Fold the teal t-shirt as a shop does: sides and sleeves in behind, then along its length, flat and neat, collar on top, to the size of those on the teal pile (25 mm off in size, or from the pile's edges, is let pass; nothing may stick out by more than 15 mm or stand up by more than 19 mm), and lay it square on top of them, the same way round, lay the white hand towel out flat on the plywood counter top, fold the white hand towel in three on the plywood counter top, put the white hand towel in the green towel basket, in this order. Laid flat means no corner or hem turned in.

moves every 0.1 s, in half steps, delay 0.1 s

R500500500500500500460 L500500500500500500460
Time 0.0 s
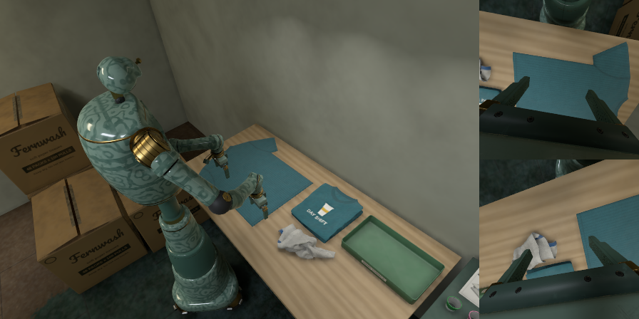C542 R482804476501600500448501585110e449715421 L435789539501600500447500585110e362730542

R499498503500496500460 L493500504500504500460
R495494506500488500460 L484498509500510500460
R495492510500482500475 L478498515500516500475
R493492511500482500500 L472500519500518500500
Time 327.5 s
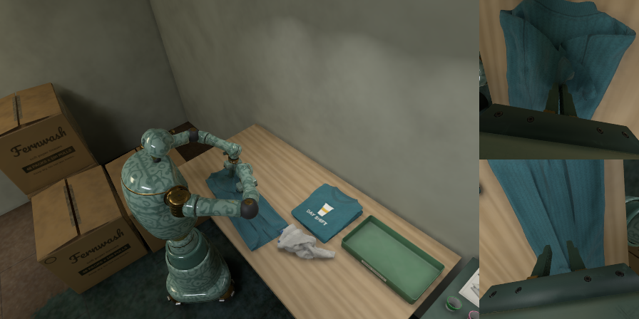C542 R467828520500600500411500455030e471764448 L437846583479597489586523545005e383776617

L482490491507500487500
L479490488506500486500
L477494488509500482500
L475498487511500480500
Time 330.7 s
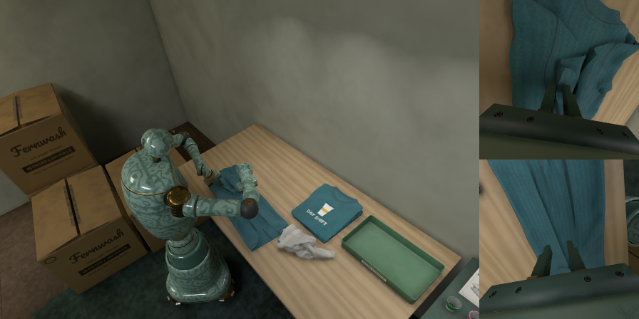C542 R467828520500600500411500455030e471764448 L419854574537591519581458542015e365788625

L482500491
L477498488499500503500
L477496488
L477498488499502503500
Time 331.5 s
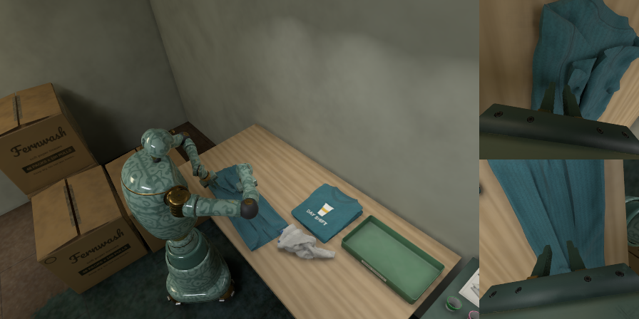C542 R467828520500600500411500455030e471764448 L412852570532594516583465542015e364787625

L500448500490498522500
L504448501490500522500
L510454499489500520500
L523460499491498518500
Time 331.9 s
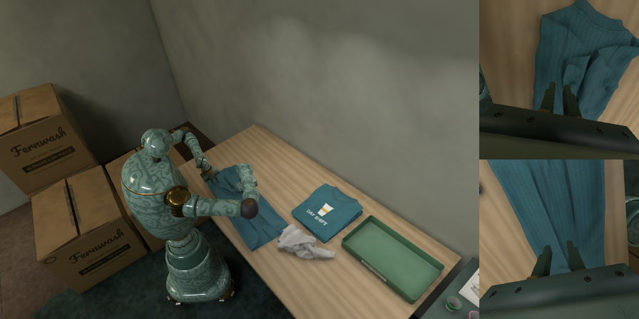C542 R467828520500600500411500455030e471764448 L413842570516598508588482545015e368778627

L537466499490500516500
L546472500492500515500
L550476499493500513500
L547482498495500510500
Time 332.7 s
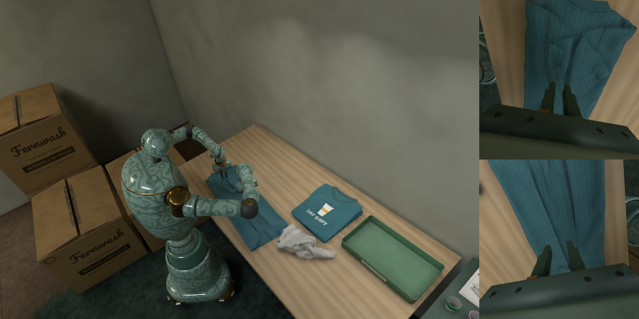C542 R467828520500600500411500455030e471764448 L428833569500600500589500545015e379771622

hold
hold
hold
R503502503500506500515 L502502506500508500529
R506506506500514500500 L506504513500514500500
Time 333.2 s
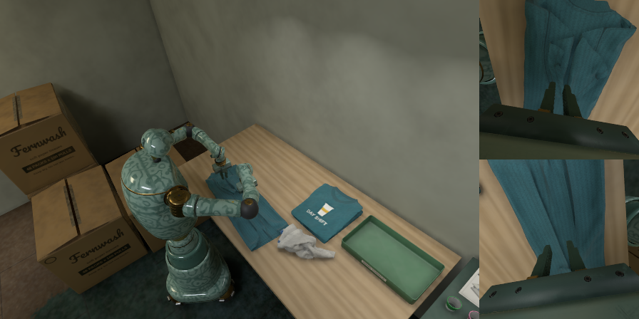C542 R467828520500600500410500456040e471764449 L428833570501600500590500543017e379771622

R507510508500520500500 L509506516500518500500
R507510508500522500500 L510508518500522500500
R507510508500524500500 L510508520500524500500
R509510510500526500500 L511508522500526500500
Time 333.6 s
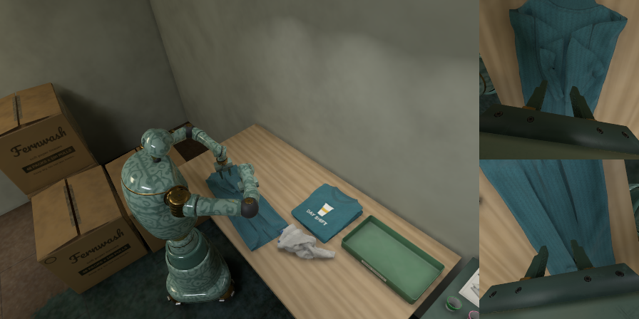C542 R469831522500600500404500472045e471765451 L431835574500600500596500528044e378773623

R512512513500528500500 L512510524500528500500
R512514513500530500500 L514510525500530500500
R512514513500530500500 L515510527502532499500
R512514513499532498500 L515510529502532499500
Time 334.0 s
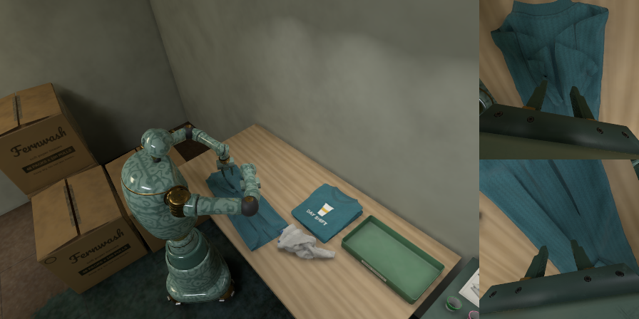C542 R472834525499600500400499494045e472766454 L434837580500600500600500505044e376775623

R512514513499534498500 L515512529500534500500
R513516515500536500500 L515512529500536500500
R515516514500536500500 L518512530499536498500
R515516514500536500500 L518512530499536498500
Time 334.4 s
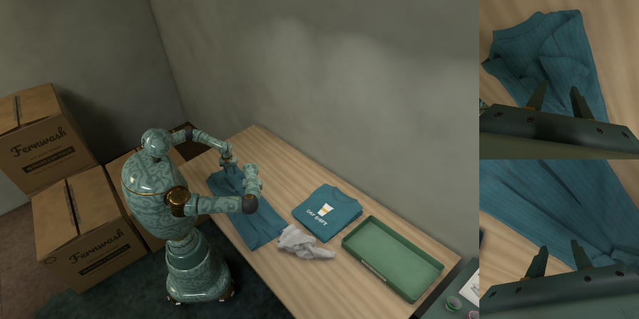C542 R475838528500600500402500521045e471767458 L438840586500600500598500478044e375778623

R513516515502536499500 L516512531500536500500
R513516515502536499500 L516512531500538500500
R515516514500536500500 L517512528500536500500
R515516514500536500500 L517512528500536500500
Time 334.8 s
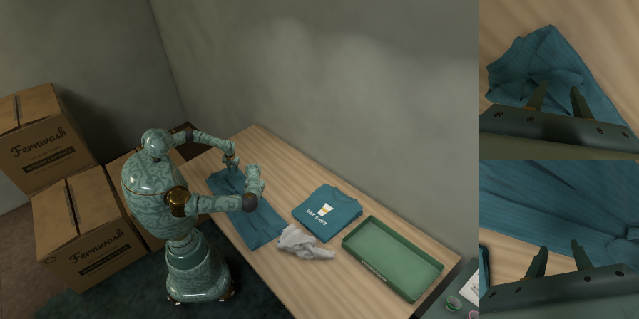C542 R478842531500600500412500548045e471769462 L442843593500600500588500452044e375780622

R513516515500536500500 L517510528500536500500
R513514515500534500500 L515510529500534500500
R512514513499532498500 L515510527501532497500
R512514511499530498500 L514510525501530497500
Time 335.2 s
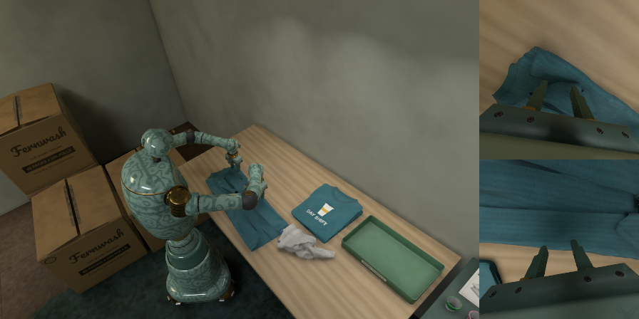C542 R482845535500600500428500569045e470770466 L445846600500600500572500431044e376782620

R510512512500528500500 L513508523500528500500
R510512512500526500500 L513508521500526500500
R509510510500524500500 L510508520500524500500
R509508508502522499500 L510506518500522500500
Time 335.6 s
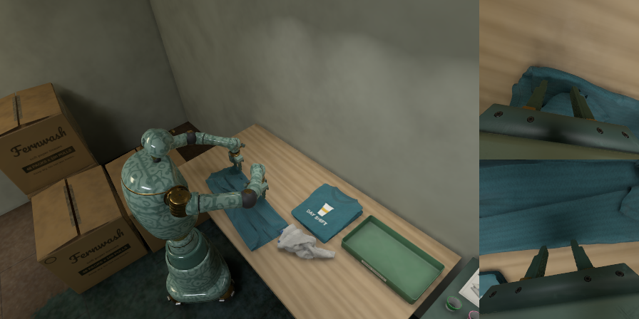C542 R484848537499600500443500582045e470772470 L448848605500600500557500418044e378784618

R508508506502520499500 L507506517500520500500
R506508506500516500500 L507506515502516499500
L504502507501510497500
R500500500499502498500
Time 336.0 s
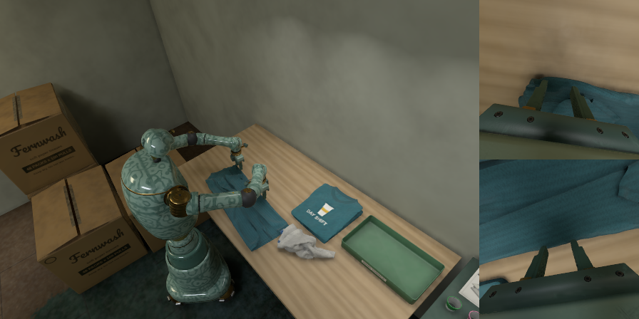C542 R486850539499600500453500588045e469773472 L450849608500600500546500411044e379784617

L500498500500500500500
hold
hold
R498512501 L497512499
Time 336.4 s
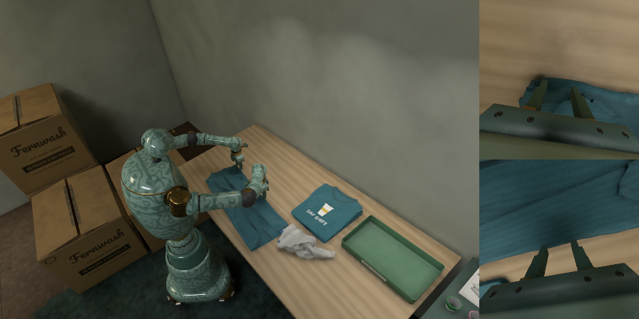C542 R486850538500600500454500589045e469772472 L450849608500600500546500411044e379784617

R499524503 L497524499
R498530501 L499530498
R500530500 L500530500
R498530501 L497528499
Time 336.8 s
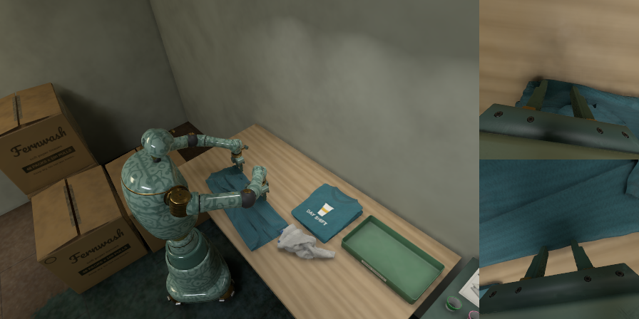C542 R485856539500600500454500589045e468776473 L450855607500600500546500411044e379787615

R498524501 L497524499
R497512499 L500514500
R499500498 L500500500
R501478497501502502500 L500478500
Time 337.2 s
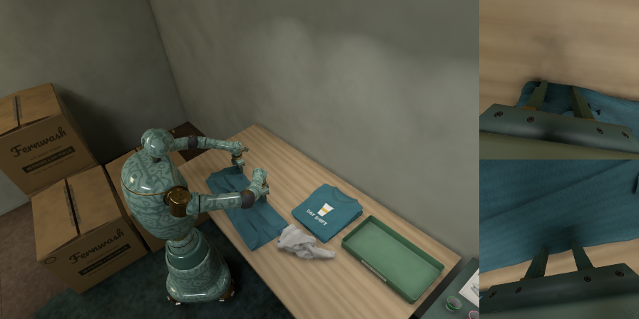C542 R485859539500600500453500588045e467778474 L450858607500600500546500411044e379788614

R505458494 L503458495
R515466468500500500500 L515466468
R529488439 L530486441
R540500425 L537498424
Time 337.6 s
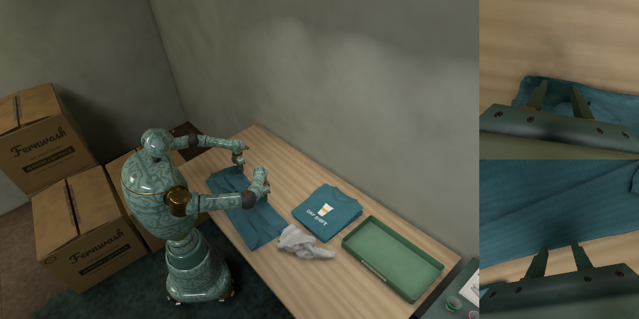C542 R489853532500600500454500589045e469774466 L453852601500600500546500411044e383786612

R540500427 L538498426
R536498428 L536498428
R534500433 L533500431
R522514457 L522512456
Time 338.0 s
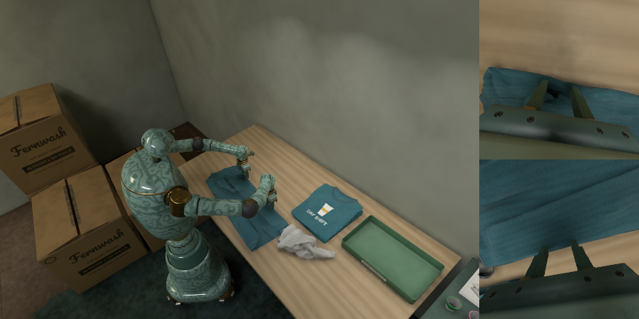C542 R497853516500600500454500589045e470774454 L461853585500600500546500411044e392786601

R508526485 L506524486
R500528500 L498530501
R497522503 L499526503
R498514501 L498514501
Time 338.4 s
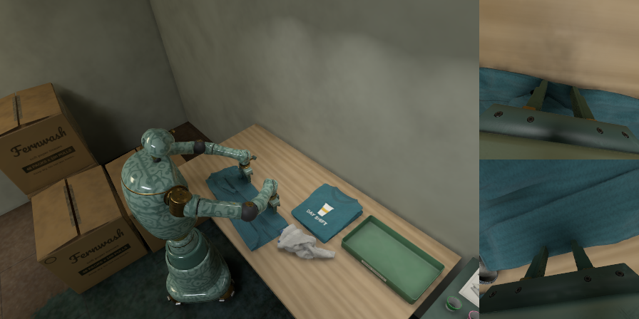C542 R498859514500600500454500589045e469777454 L462858583500600500546500411044e393789597

R499502498 L497500499
R499478498 L498478501
R503458495e506472486 L503458497
R516466470e504474474 L517466467
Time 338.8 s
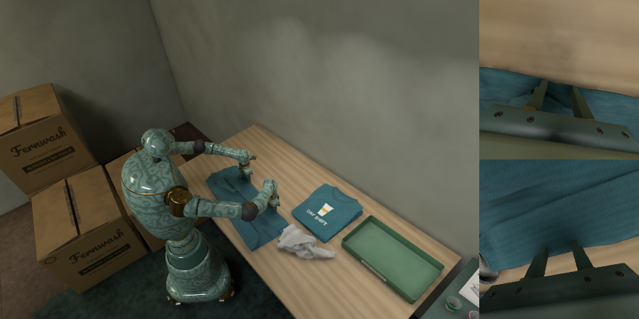C542 R499854514500600500454500589045e470774453 L463854583500600500546500411044e393787599

R530488442 L529486439
R539500431 L538496426
R541500431 L540498427
R538498434 L539498429
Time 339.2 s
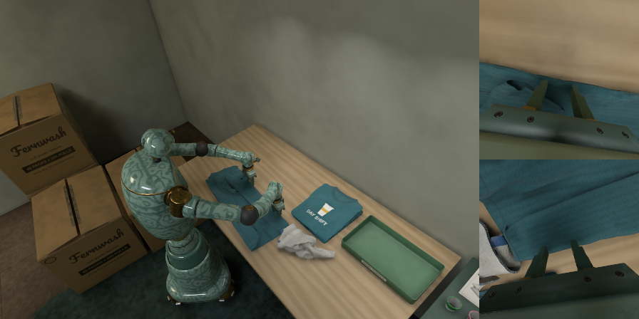C542 R506853500499600500454499589045e469773444 L470852568500600500546500411044e401785584

R535500437 L536500432
R521514458 L522512456
R506526486 L506524486
R501526502 L498530501
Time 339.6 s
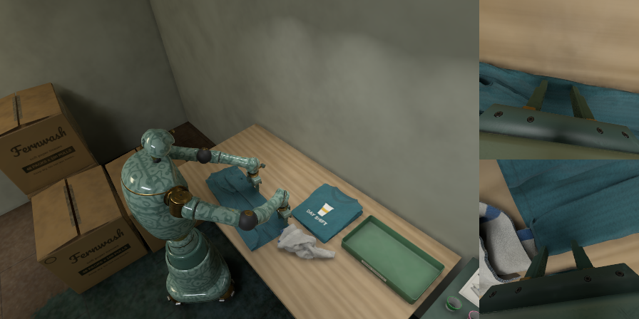C542 R511856491499600500454499589045e468774441 L475855558500600500546500411044e406782567

R499524503 L499524503
R498514501 L500512500
R497500499 L502498499e500496500
R498480501 L504478501e500496542
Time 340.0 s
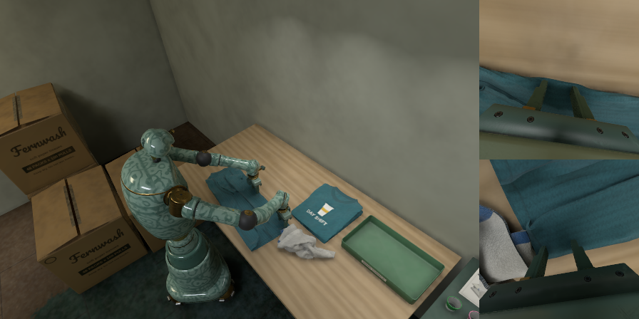C542 R511859491500600500454500589045e468776441 L475858558500600500546500411044e406781562

R500460500 L501460502e499492565
R500466500 L496466501
R497486499
hold
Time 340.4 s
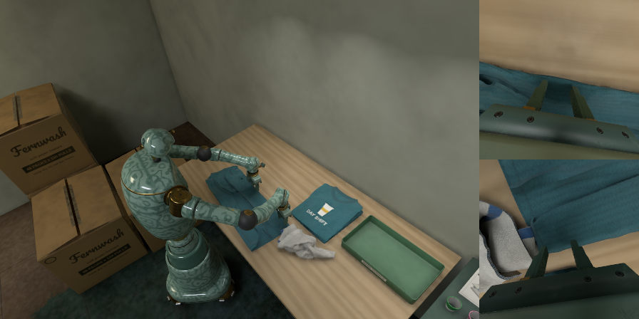C542 R511853491500600500454500589045e468773440 L475852558500600500546500411044e406780571

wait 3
R498498501
hold
R498498501
hold
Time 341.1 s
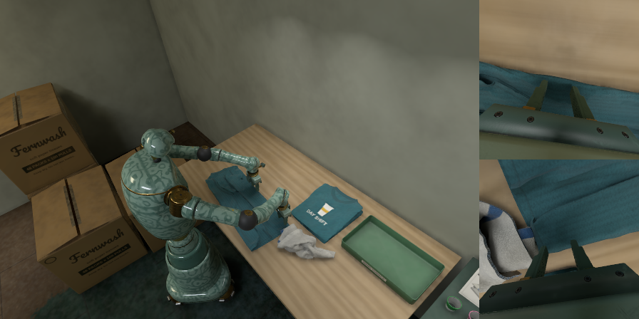C542 R511853492500600500454500589045e468773440 L475852559500600500546500411044e406780571

hold
hold
R498496501500492500483 L497498503
R496490499500486500500 L492498507
R494486500502482499500 L490496509
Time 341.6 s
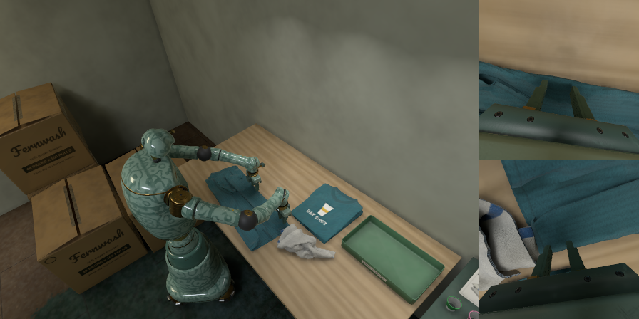C542 R511852491500600500449500586028e468772439 L475852559500600500546500411044e406780573

R494488500502478499500 L489496512
R493488498500476500500 L489496512
R491488499500474500500 L487498512
R491486499500472500500 L485496513
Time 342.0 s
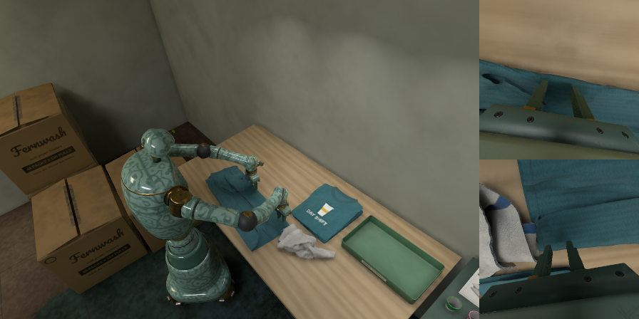C542 R509849491500600501434499575028e468771437 L472852562500600500546500411044e404781580

R491486499500470500500 L484496515
R489488499500468500500e500490494 L484496515
R489490497500468500500 L484496515
R491490497500466500500 L483494518
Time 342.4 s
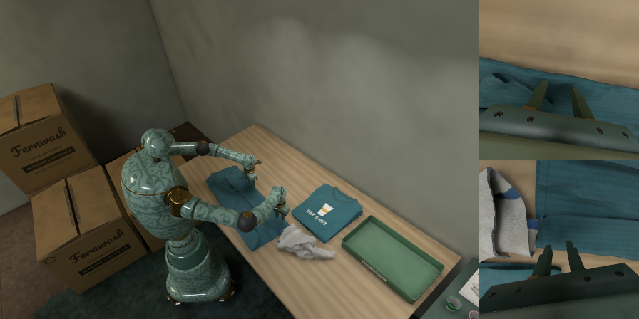C542 R507847491500600501418499558028e468770435 L469851565500600500546500411044e401781587

R491492497500464500500 L483494518
R487494498500464500500 L483496518
R487496498500464500500 L480496517
R489498497500464500500 L481494519
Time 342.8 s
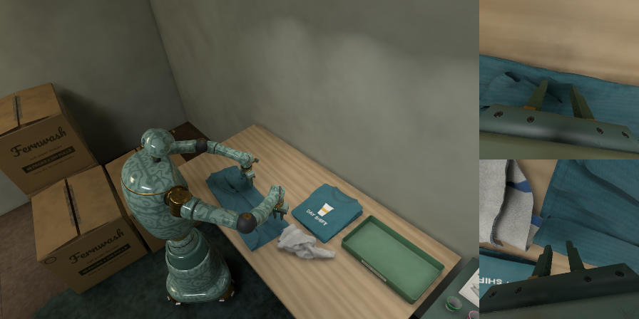C542 R505846491500600500405500533028e467770433 L465850569500600500546500411044e398781594

R489500497500464500500 L483494518
R486504496500464500500 L483494518
R488504495500464500500 L483494518
R489504497500466500500 L483496518
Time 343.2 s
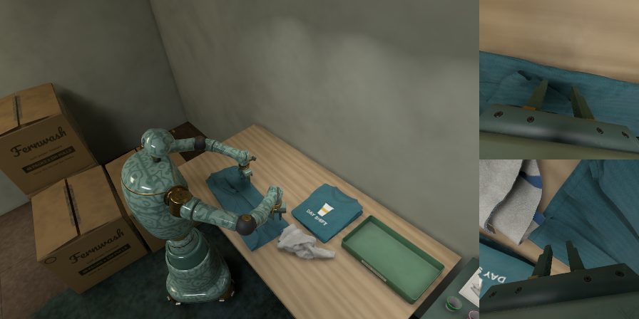C542 R503846490500600500400500505028e466770431 L461849573500600500546500411044e395781600

R489506497502466499500 L484496515
R488508495502468499500 L484496515
R488508495500470500500 L486496515
R489508497500472500500 L486496515
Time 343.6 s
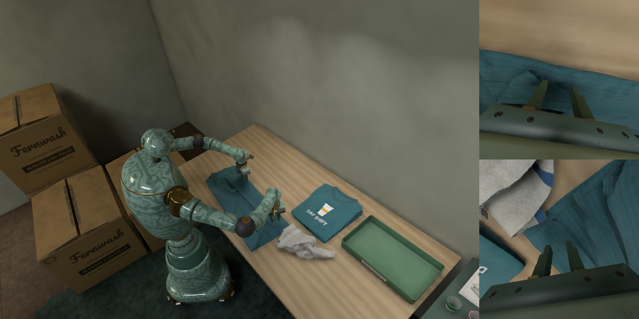C542 R500848489500600501402500480028e465772430 L458848577500600500546500411044e392781605

R489510499500474500500 L486496515
R491510499500476500500 L489496512
R491508497500478500500 L488496510
R492508496500480500500 L490496509
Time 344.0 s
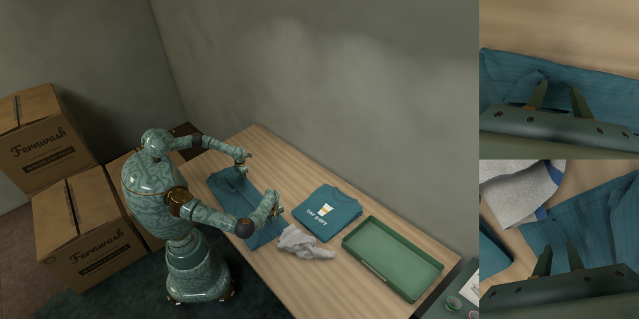C542 R498850489499600500408500462028e465773429 L456847580500600500546500411044e390780608

R493508498500482500500 L492496509
L495498504
hold
L498500501
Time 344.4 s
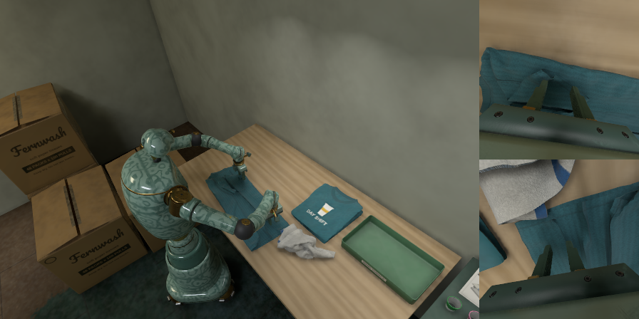C542 R497852488499600500411500455028e464774429 L454847581500600500546500411044e389780609

hold
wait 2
L499510498
L497522499500502500500
L497532499
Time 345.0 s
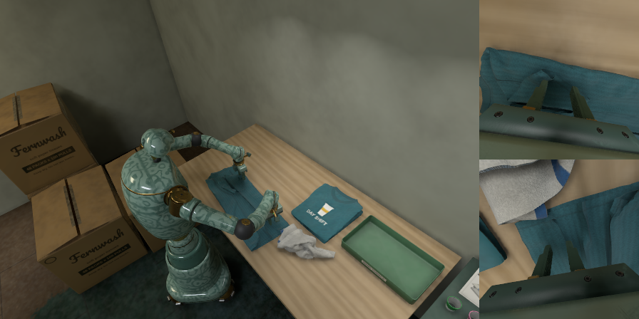C542 R497852488499600500411500455028e464774429 L454849581500600500546500411044e389782609

L497538499
L500538500
L500532500
L500518500
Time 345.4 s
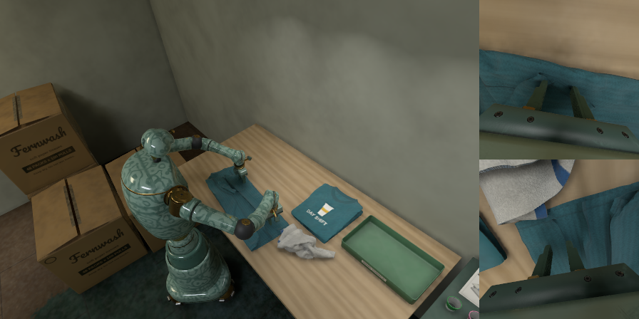C542 R497852488499600500411500455028e464774429 L454857581500600500546500411044e389786606

L497500499
L497470499
L496446495
L481456466
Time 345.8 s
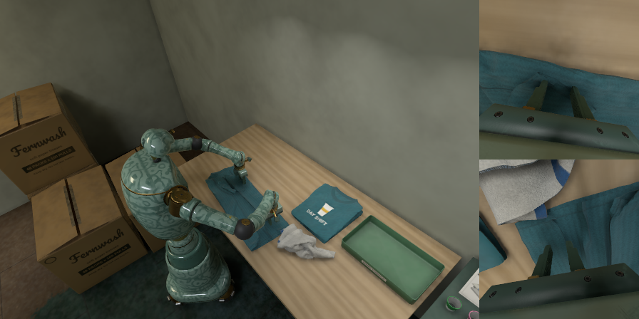C542 R498852488499600500411499455028e464774429 L454854581500600500546500411044e388783608

L461484435e500488506
L454496420
L458502425
L473518454
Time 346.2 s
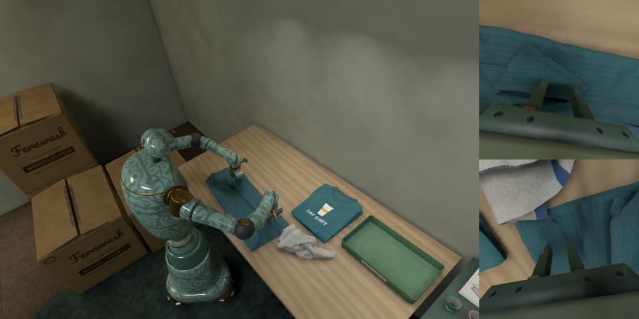C542 R497852488499600500411500455028e464773429 L447850567501600500546500411044e389782608

L489532485
L497536499
L500534500
L499520498
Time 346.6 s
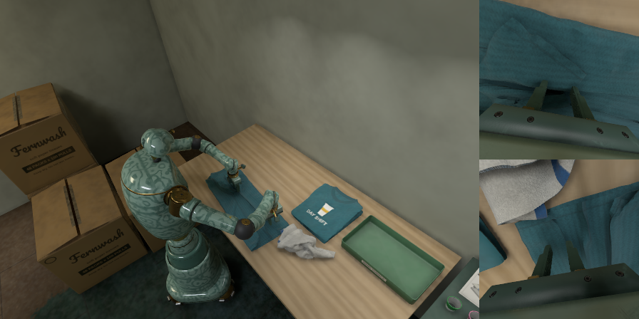C542 R497852488499600500411500455028e464773429 L444857563500600500546500411044e388787606

L497500499
L498468501
L497444505
L483456533
